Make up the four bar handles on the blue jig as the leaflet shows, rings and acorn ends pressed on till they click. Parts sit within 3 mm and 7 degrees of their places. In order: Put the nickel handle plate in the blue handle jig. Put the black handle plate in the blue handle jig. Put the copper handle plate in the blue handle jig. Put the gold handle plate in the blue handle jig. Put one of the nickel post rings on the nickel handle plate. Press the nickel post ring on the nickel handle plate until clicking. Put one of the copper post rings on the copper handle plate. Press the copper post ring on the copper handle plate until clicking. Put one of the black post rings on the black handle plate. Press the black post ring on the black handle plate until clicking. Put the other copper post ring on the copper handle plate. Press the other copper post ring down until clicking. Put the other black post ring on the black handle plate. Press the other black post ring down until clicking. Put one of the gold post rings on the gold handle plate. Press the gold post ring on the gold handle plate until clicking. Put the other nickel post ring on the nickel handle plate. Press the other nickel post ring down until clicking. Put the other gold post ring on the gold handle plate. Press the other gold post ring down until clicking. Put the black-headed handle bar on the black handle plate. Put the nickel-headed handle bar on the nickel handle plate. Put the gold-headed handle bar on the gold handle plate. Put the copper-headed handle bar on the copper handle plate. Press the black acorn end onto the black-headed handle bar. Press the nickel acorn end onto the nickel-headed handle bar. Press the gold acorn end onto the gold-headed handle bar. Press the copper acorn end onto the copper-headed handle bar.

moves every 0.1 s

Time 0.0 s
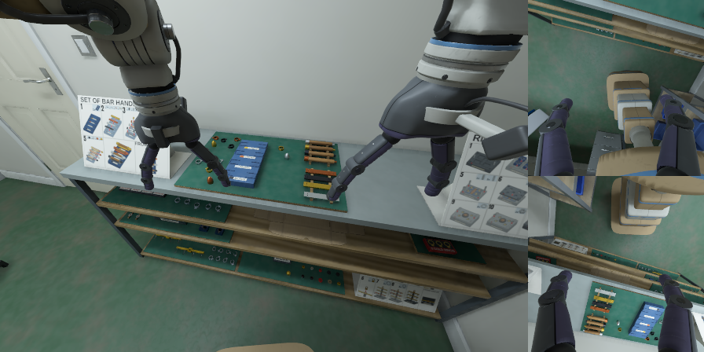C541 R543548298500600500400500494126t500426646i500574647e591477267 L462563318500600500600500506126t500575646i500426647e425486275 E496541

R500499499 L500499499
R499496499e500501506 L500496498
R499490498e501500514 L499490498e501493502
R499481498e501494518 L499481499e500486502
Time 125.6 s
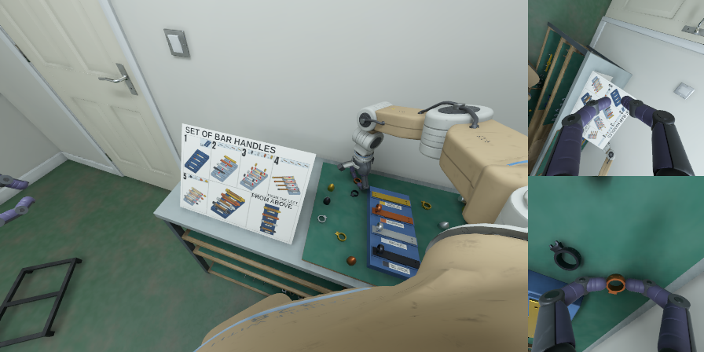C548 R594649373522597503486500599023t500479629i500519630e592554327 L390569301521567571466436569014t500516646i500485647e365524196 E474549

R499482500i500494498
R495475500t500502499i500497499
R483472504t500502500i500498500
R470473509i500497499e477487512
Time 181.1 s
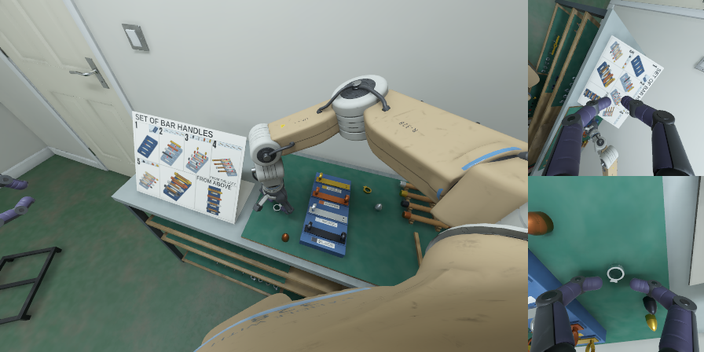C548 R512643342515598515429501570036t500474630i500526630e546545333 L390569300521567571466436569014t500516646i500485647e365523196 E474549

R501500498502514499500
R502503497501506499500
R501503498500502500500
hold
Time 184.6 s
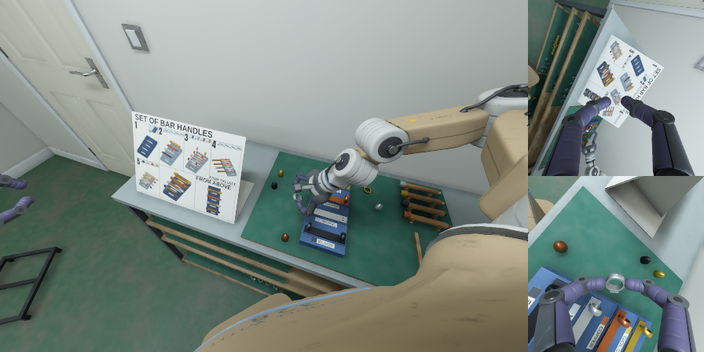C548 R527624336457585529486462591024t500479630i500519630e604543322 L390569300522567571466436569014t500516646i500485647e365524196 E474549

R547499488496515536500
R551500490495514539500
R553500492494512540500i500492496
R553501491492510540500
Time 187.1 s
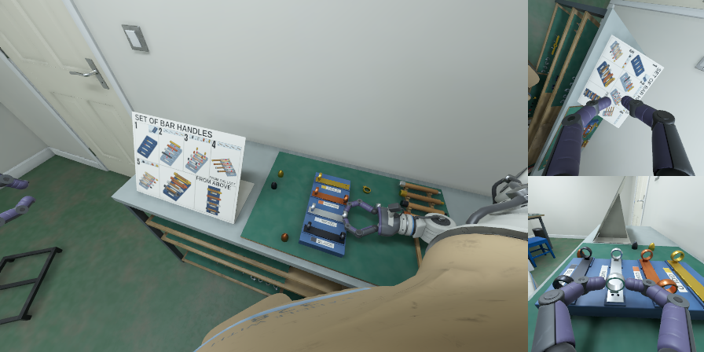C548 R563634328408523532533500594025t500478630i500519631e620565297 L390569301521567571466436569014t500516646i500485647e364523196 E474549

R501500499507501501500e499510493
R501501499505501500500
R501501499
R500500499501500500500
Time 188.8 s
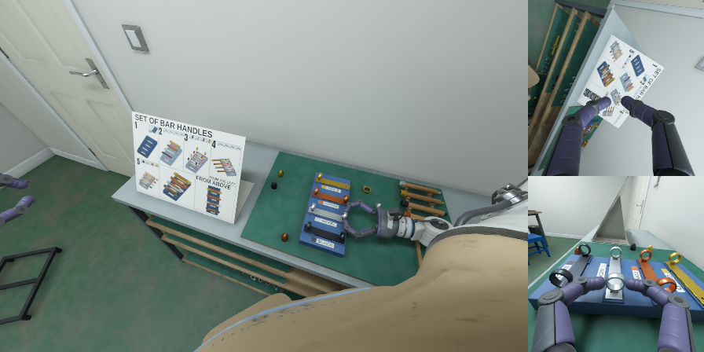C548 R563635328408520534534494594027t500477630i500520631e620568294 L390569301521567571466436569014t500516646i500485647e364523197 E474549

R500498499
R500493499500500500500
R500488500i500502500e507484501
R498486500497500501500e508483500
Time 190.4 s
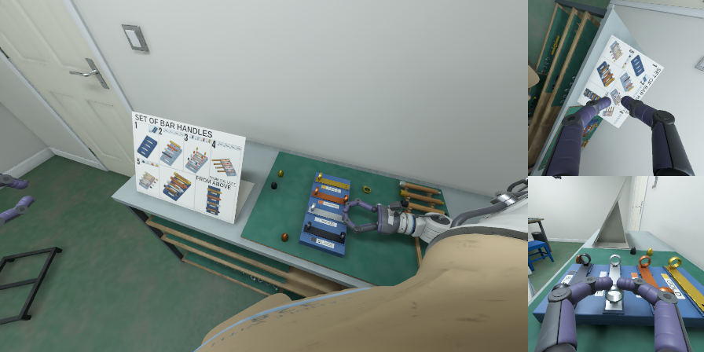C548 R562631329408519533534500594004t500488631i500508632e623563294 L390569301521567571466436569014t500516646i500485647e365523197 E474549

R501506498499500499500t500508494i500487490
Rt500514489i500478482
Rt500516488i500475479
Ri500476482
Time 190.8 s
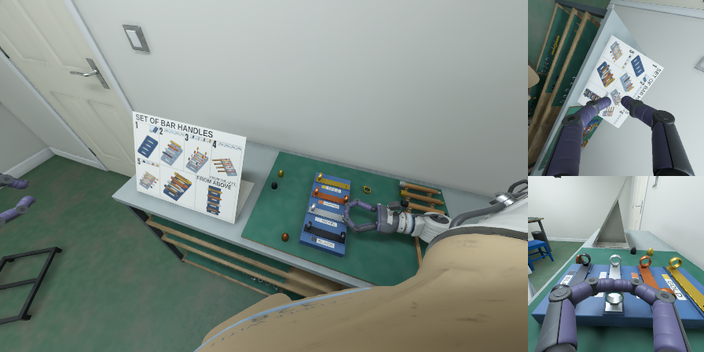C548 R562631329408520533534500594000t500492627i500503627e624563294 L390569301522567571466436569014t500516646i500485647e365524197 E474549

Rt500514491i500478484
R504505498t500514492i500479485
R503500498t500507496i500488491
R501494499t500495501i500506500
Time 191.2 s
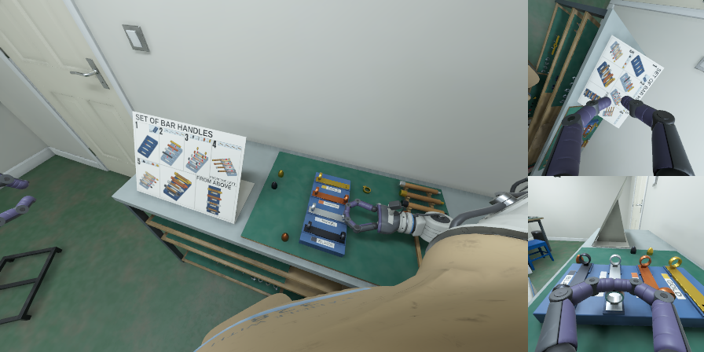C548 R562631329408520533534500594000t500492627i500503628e624562294 L390569301522567571466436569014t500516646i500485647e365523197 E474549

R501490499t500486503i500519503
R500486499t500495502i500511503
R500481498t500488502i500517503
R500478498i500511501
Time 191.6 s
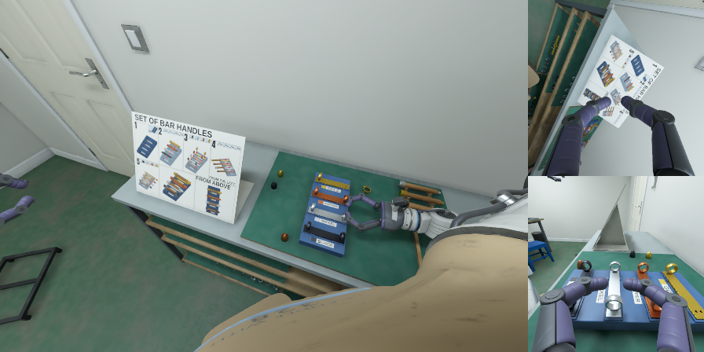C548 R562625328408521533534500594024t500479630i500520631e625556294 L390569301521567571466436569014t500516646i500485647e364523197 E474549

R500485499t500492500
hold
hold
hold
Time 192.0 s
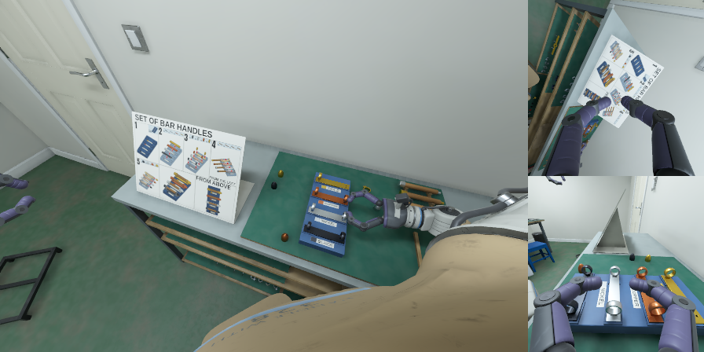C548 R562622329408520533534500594035t500473630i500526631e626553294 L390569301521567571466436569014t500516646i500485647e364523196 E474549

B499499500
B494494500
B485485500
B476476499
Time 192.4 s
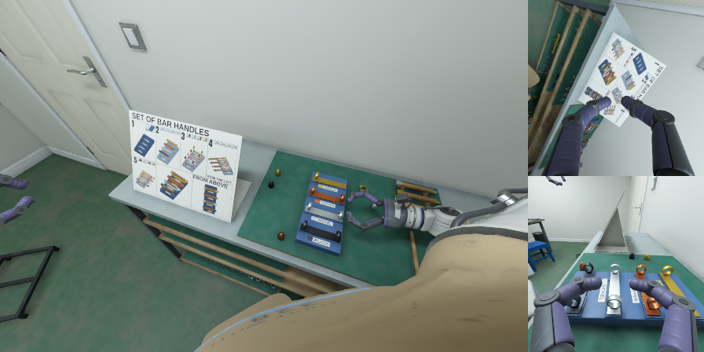C548 R563622328408521533534500594036t500473630i500526631e626553294 L391569300522567571466437570014t500516646i500485647e364523196 E474549

B471471499
B469470499
R499499500 B472473500
B481481500
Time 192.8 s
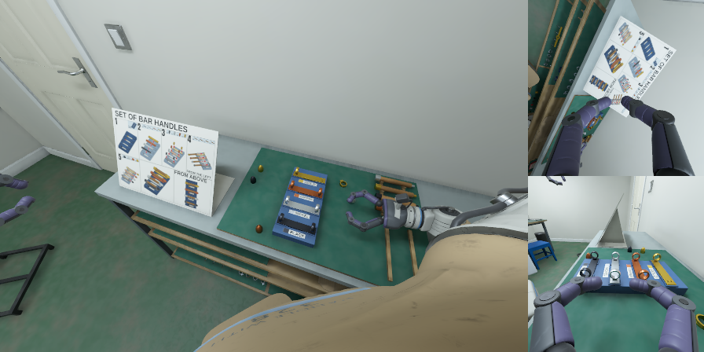C548 R561623329408520533534501594036t500473630i500526631e623553295 L390568301521567572467436569014t500516646i500485647e362523197 E474549

B491491500
hold
hold
hold
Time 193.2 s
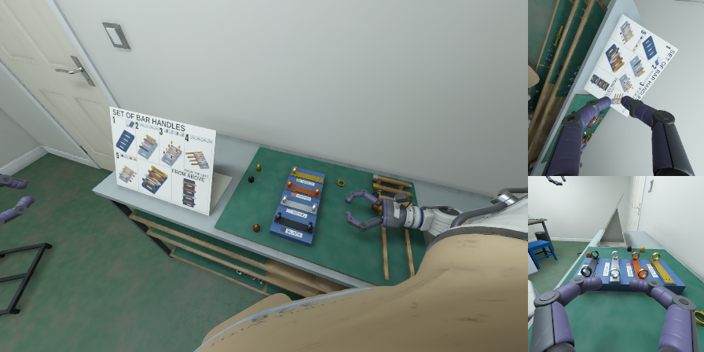C548 R561622328408520533534500594036t500473630i500526631e626553294 L390569301522567571466437569014t500516646i500485647e365524196 E474549

hold
hold
hold
hold
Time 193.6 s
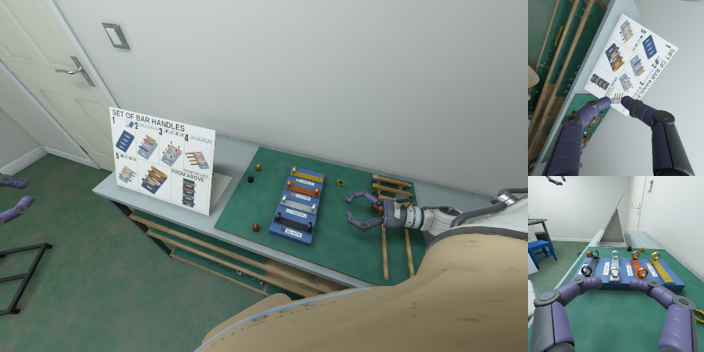C548 R562622328408520533534500594036t500473630i500526631e626553294 L390569301521567571466436569014t500516646i500485647e364523197 E474549

R502495507501500499500
R503493515502500497500
R502497520505500493500
R500503522509500487500
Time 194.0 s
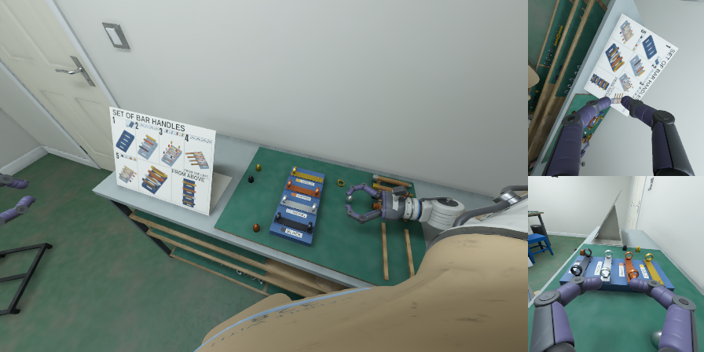C548 R562622335409525534534493594036t500473630i500526631e626550295 L390569301521567571466436569014t500516646i500485647e364523197 E474549

R499507527514499480500
R500510532516497475500
R501511536518494470500
R502510537518490467500
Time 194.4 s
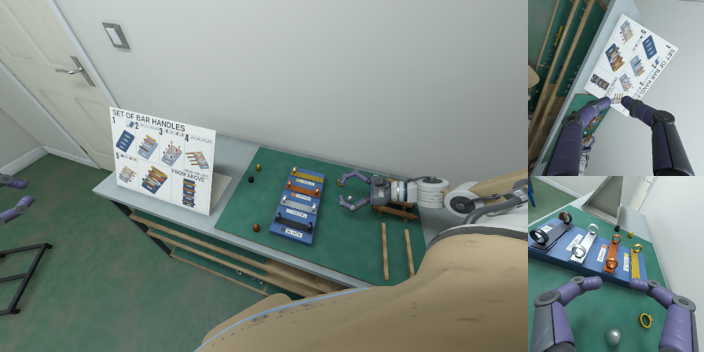C548 R562627349420547538519460590036t500473630i500526631e626544297 L390569301521567571466436569014t500516646i500485647e364523196 E474549

R504507535518486465500
R505505533517483464500
R507502530515480464500
R509501528513477464500
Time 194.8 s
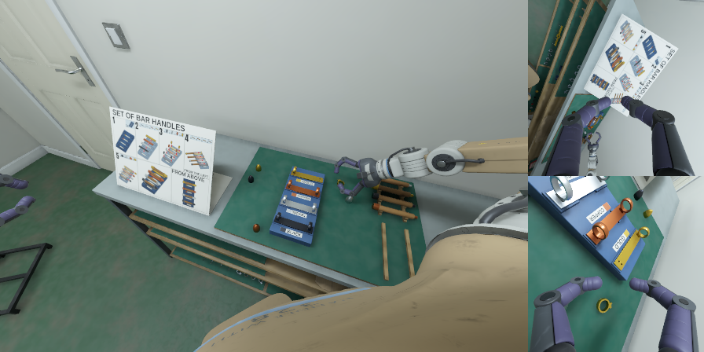C548 R565630362438570536479442578036t500474630i500526631e625541299 L390569301521567571466436569014t500516646i500485647e364523196 E474549

R512503525512472463500
R512507519510469463500
R511511510508467464500
R510513503506465465500
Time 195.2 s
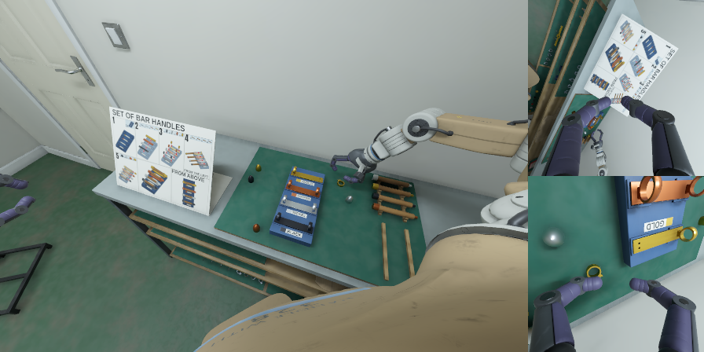C548 R571634371470591527418461542036t500474630i500526631e619548307 L390569301521567571466436569014t500516646i500485647e364523196 E474549

R509512498504466468500
R508509496502468471500
R507506496501474476500
R505506497500481483500
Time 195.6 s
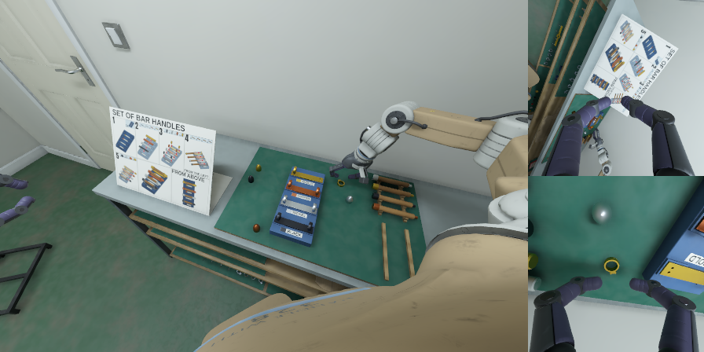C548 R575638370495597523400494501036t500474630i500526631e612553314 L390569301521567571466436569014t500516646i500485647e365523196 E474549

R503513498500489490500
R502518499e491506506
R502513499
R500504499
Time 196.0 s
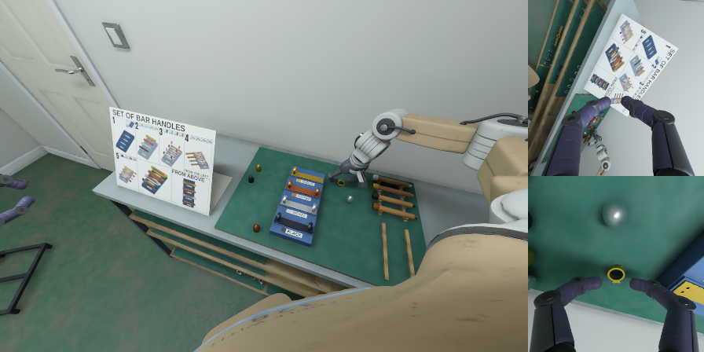C548 R576644370499597523400500495036t500474630i500526631e609555316 L390569301521567571466436569014t500516646i500485647e365524196 E474549

hold
hold
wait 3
R500503499500498500500
R500507500500497500500
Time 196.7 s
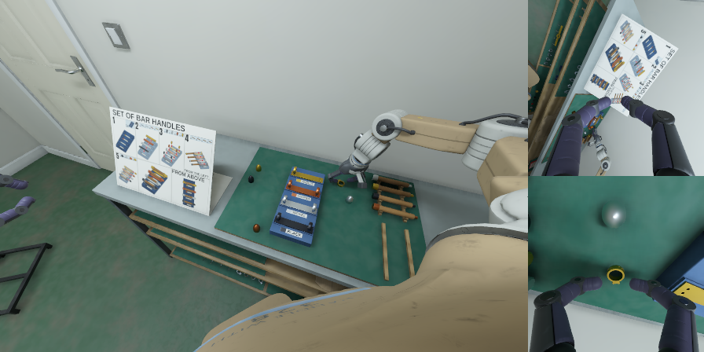C548 R576644370499597523400500494036t500474630i500526631e609555316 L390569301521567571466436569014t500516646i500485647e365524196 E474549

R500509500
R500508499500499500500t500507500i500495500
R500506498
R500504498i500495500
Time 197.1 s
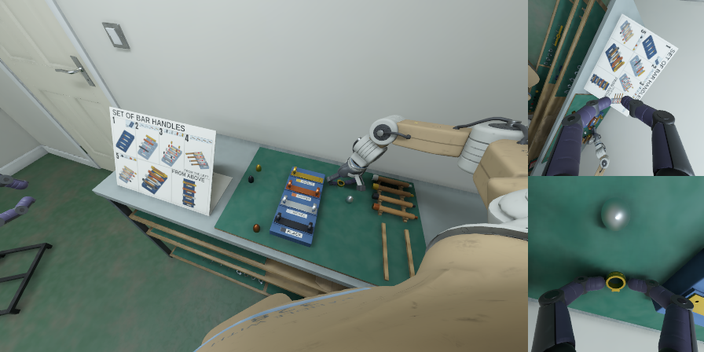C548 R576648370498597522400500492027t500479630i500523631e608557316 L390569301521567571466436569014t500516646i500485647e365523196 E474549

R500501499t500497500i500495500
Rt500498499i500497499
Rt500501499i500495498
Rt500504498i500492497
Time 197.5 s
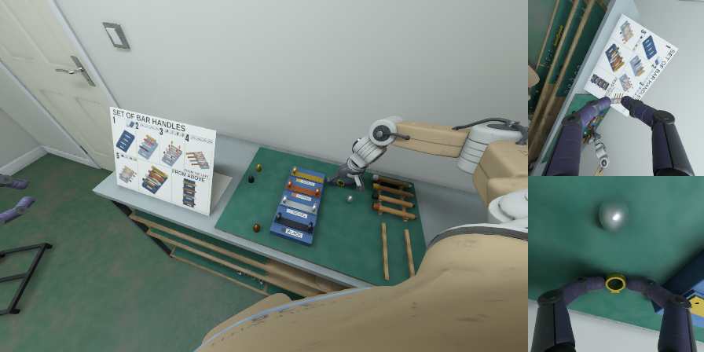C548 R576649370498597522400500492026t500477629i500520630e608557316 L390569301521567571466436569014t500516646i500485647e365524196 E474549

Ri500493497
Rt500505499i500493498
Ri500493498
R500496499
R500492499
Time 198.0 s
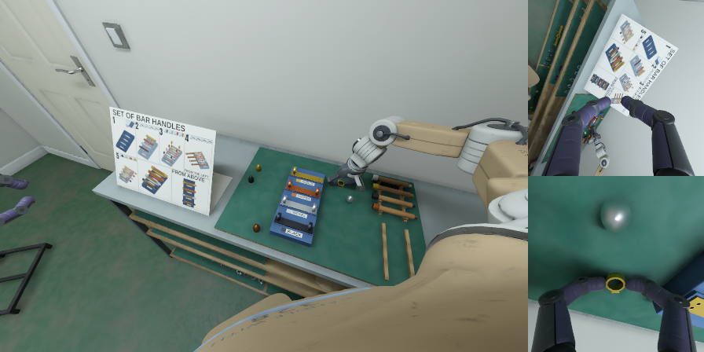C548 R576649370498597522400500492024t500479629i500519630e608557316 L390569301521567571466436569014t500516646i500485647e365524196 E474549

R500487499500502502500
R501483499501505505500t500502499i500496499
R501483499501511510500i500497499
R501485499501517516500
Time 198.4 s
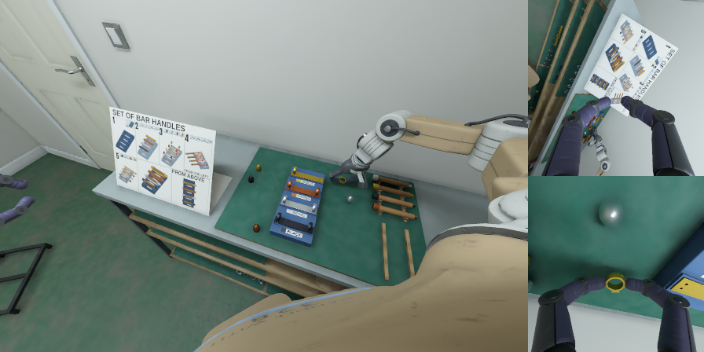C548 R576643370493597524400493500025t500478630i500520630e611554314 L390569301521567571466436569014t500516646i500485647e365524196 E474549

R502484499500523522500i500496498
R502483498499527527500
R500481498497529530500t500503499i500495498
R498480499494529533500t500504499i500494498
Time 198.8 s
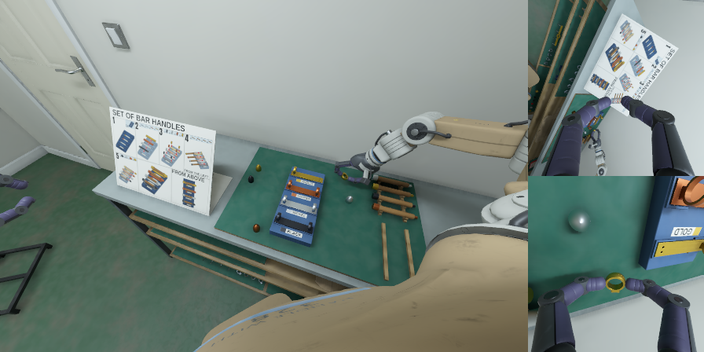C548 R576638370473592528412465531025t500478630i500520630e620548306 L390569301521567571466436569014t500516646i500485647e365524196 E474549

R493483499491528534500
R488487499489527534500t500505498i500493497
R484492498486526535500i500492497
R483495498484524536500
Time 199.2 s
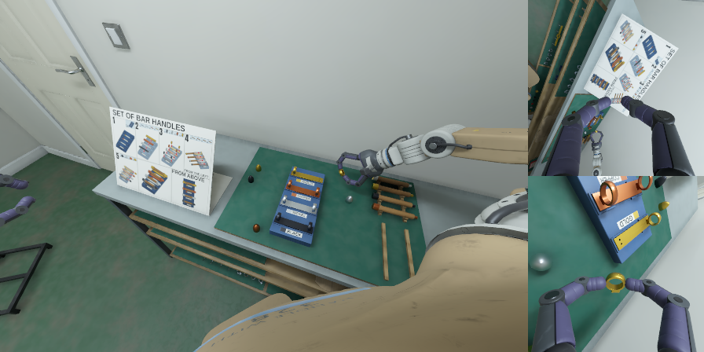C548 R570631370442574533462439570024t500479630i500519630e623545302 L390569301521567571466436569014t500516646i500485647e364524196 E474549

R482498498481521536500t500506498i500491497
R482500498479519535500
R481501498477516535500
R482501498477514534500
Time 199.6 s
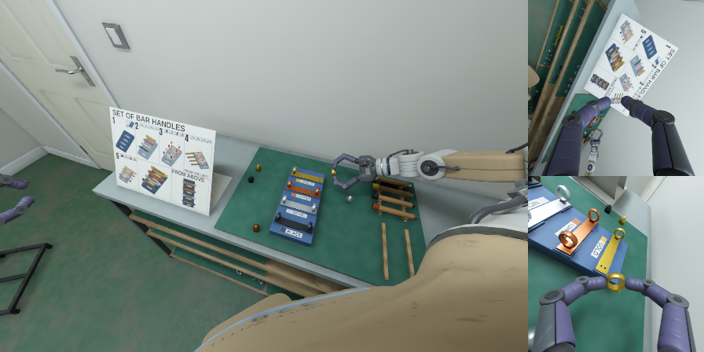C548 R562630370420549534512458590024t500479630i500519631e621555302 L390569301521567571466436569014t500516646i500485647e364523196 E474549

R484502498478510530500
R485502498480507526500
R487501498485505520500
R488502498490503514500
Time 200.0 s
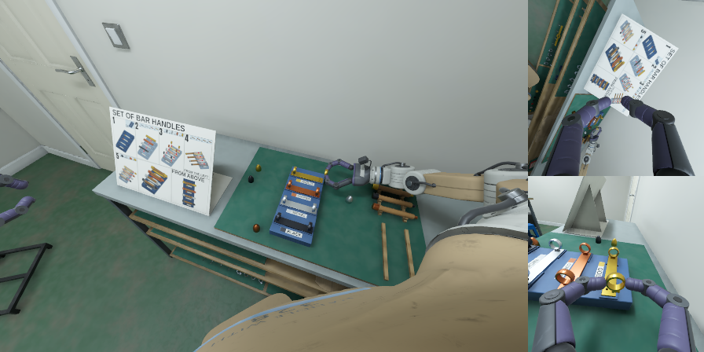C548 R556631370410529533531491595024t500479630i500519631e615569300 L390569301521567571466436569014t500516646i500485647e364523196 E474549

R489505499495502507500
R490507499t500503498i500494497
R493505499t500502499i500496498
R497501499500500500500
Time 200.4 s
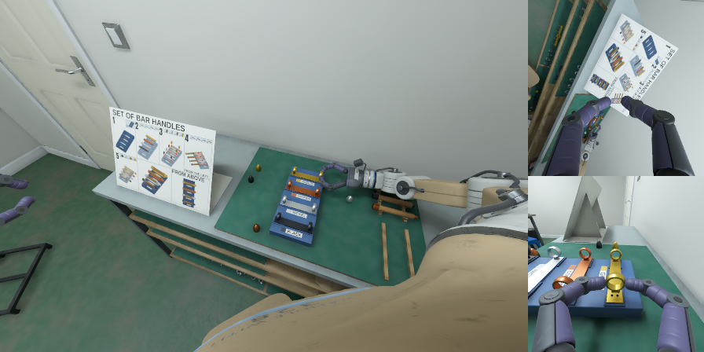C548 R552633370408523533534500594024t500479630i500519631e612574300 L390569301521567571466436569014t500516646i500485647e365523196 E474549

hold
hold
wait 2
R501498498
hold
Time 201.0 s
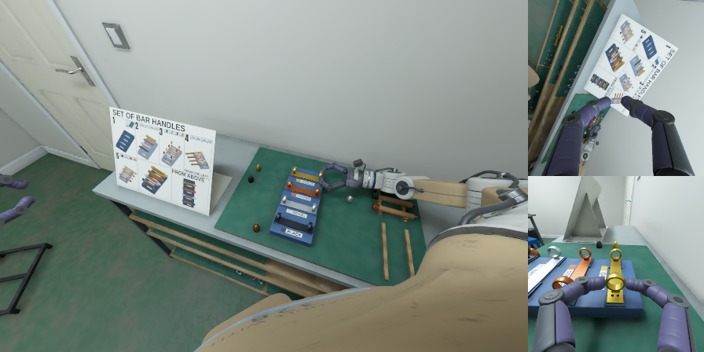C548 R552634369408523533534500594025t500479630i500520631e612574300 L390569301521567571466436569014t500516646i500485647e365524196 E474549

hold
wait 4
R501500499498500502500
R501501499496500504500
R501501499
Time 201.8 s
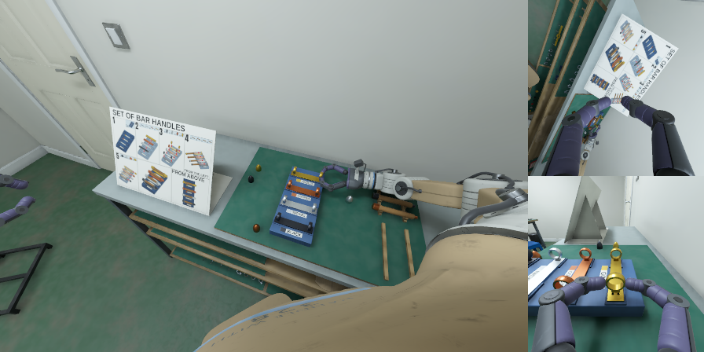C548 R552634369408521532534505594025t500479630i500520631e611575301 L390569301521567571466436569014t500516646i500485647e364524196 E474549

R500501499499500501500
R500502499
hold
R500500499
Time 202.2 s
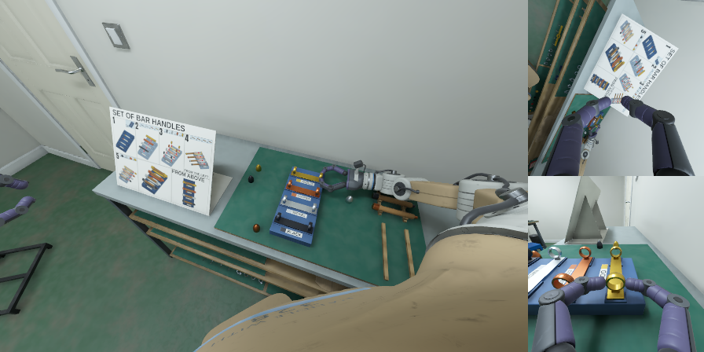C548 R552635370408521532534505594025t500479630i500520631e610577301 L390569301521567571466436569014t500516646i500485647e365524196 E474549

hold
hold
Rt500502499i500497499
R500499499500500501500t500501500i500499500
Rt500499500i500501500
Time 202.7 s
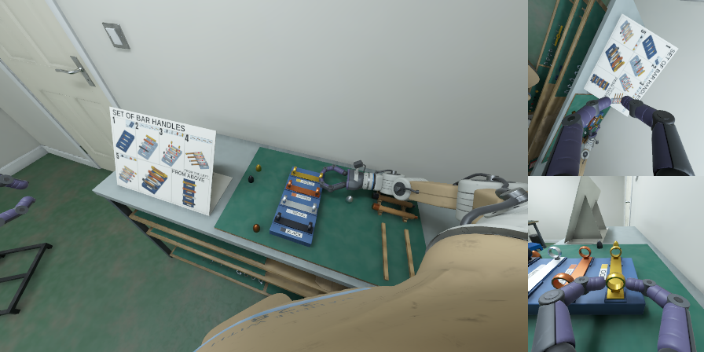C548 R552635370407520532534505594025t500478630i500520631e609577301 L390569301521567571466436569014t500516646i500485647e365523196 E474549

R500498499t500497500i500503500
R500493499t500497500
R500487499501500499500
R497485500503500498500i500501500
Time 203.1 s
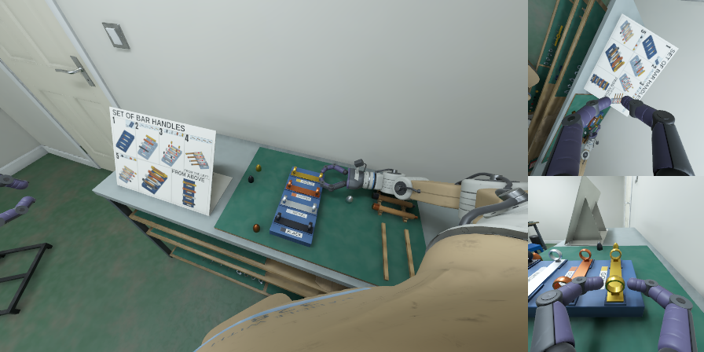C548 R552633370407520532534505594031t500475630i500523631e611575300 L390569301521567571466436569014t500516646i500485647e365523196 E474549

R495487500504500498500t500507500i500495500
R496491500503500499500
R499494500502500500500i500495500
Rt500502500i500494500
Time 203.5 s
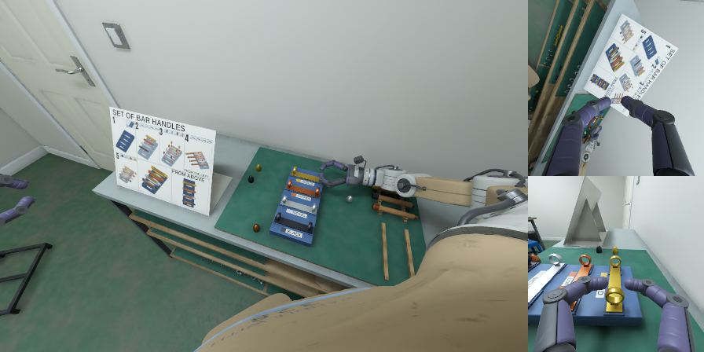C548 R551630370408521533534501594020t500482630i500518631e613573300 L390569301521567571466436569014t500516646i500485647e365524196 E474549

Rt500502500i500495500
R500499499t500502500i500494500
R500500499t500503500i500494500
R500501499t500504500i500494500
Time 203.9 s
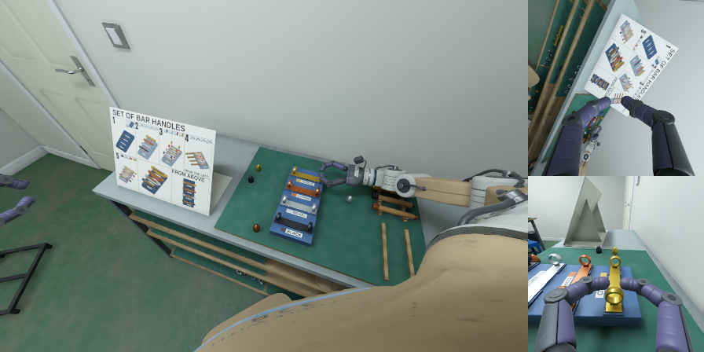C548 R551630370408520533534500594012t500484630i500513631e613573300 L390569301521567571466436569014t500516646i500485647e364524196 E474549

R500501499t500504500i500494500
R500501498t500504500i500494500
R501503498t500504499i500498499
R501504498t500504496i500492494
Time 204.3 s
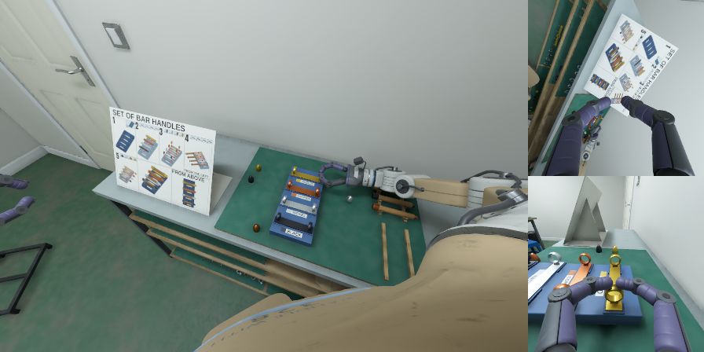C548 R551631370408520533534500594003t500488631i500507632e612574300 L390569301521567571466436569014t500516646i500485647e365524196 E474549

R501505498t500509493i500484488
R501505498t500514490i500477482
R501505498t500516489i500476480
Rt500515490i500477482
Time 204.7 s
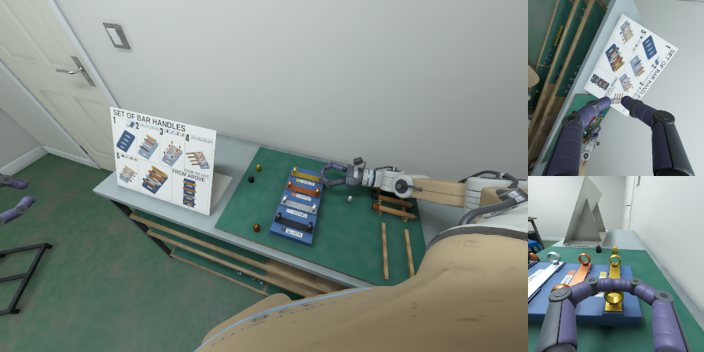C548 R551631371408520533534500594000t500491627i500503628e612575301 L390569301522567571466436569014t500516646i500485647e365524197 E474549

hold
Rt500514491i500478483
R502500498t500508495i500487490
R501494498t500495501i500506499
R501489498t500486502i500520502e506491502
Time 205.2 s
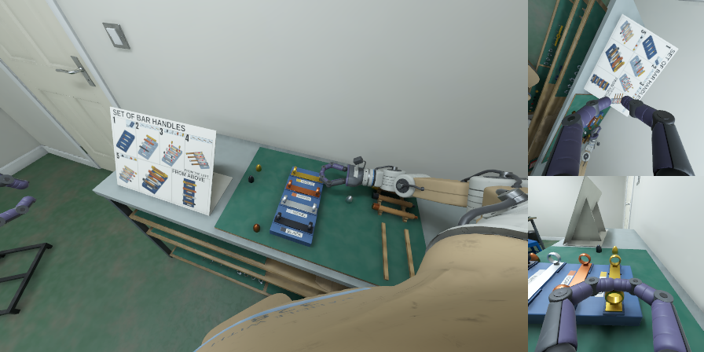C548 R551630370408521533534501594000t500491628i500503628e613573300 L390569301522567571466436569014t500516646i500485647e365523197 E474549

R500485499t500485503i500521503
R500479498t500490502
R500475499
R500481499
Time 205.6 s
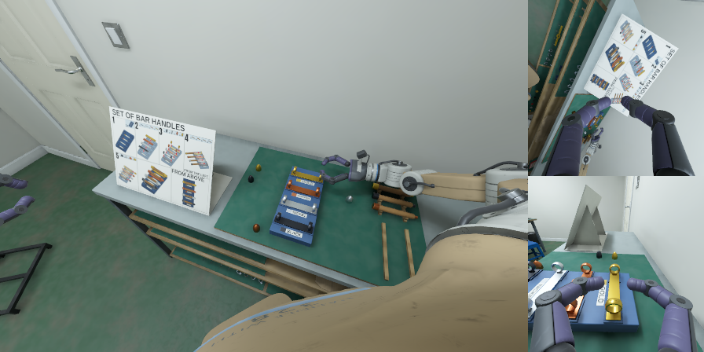C548 R551623370408521533534500594030t500476630i500523630e617567300 L390568301521567571466436569014t500516646i500485647e365523196 E474549

R500491499
hold
hold
hold
Rt500494506i500506506
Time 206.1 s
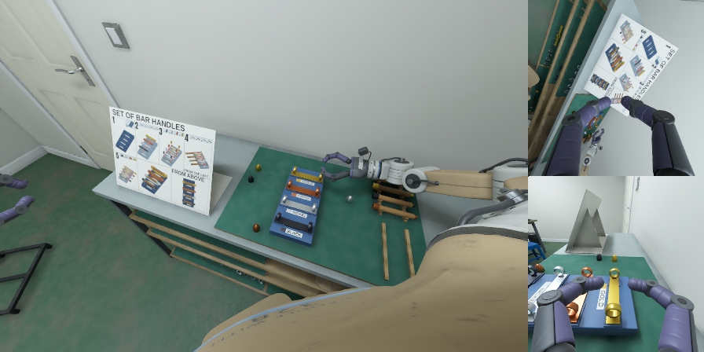C548 R551621370408520533534500594031t500476631i500524631e618566300 L390568301521567571466436569014t500516646i500485647e364523196 E474549

Rt500483513i500521515
Rt500466516i500538516
Rt500461509i500541508
Rt500473502
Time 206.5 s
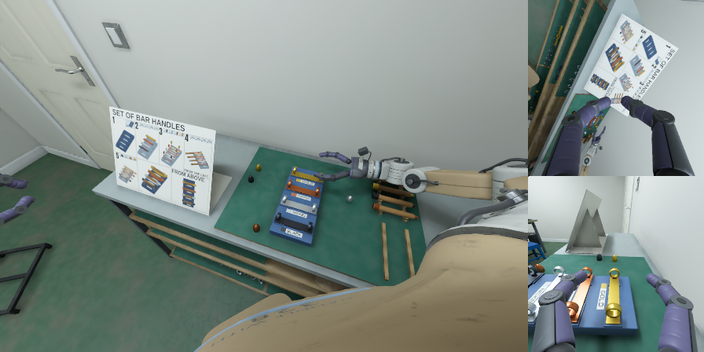C548 R551621370408520533534500594103t500441648i500561648e618566300 L390568301521567571466436569014t500516646i500485647e364523196 E474549

Rt500484498i500513498
Ri500505499
Ri500502500
hold
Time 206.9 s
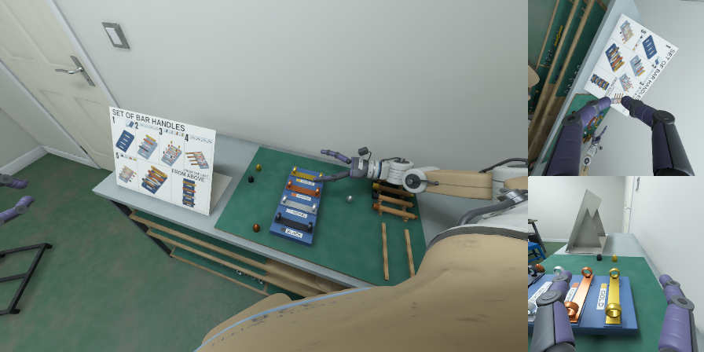C548 R551621370408520533534500594126t500426646i500574646e618566300 L390568301521567571466436569014t500516646i500485647e364523196 E474549

R501499498t500505500i500493500
R506500496502499498500t500513500i500488500
R512501495504499496500t500512500i500488500
R514500494509497491500t500509500i500489500
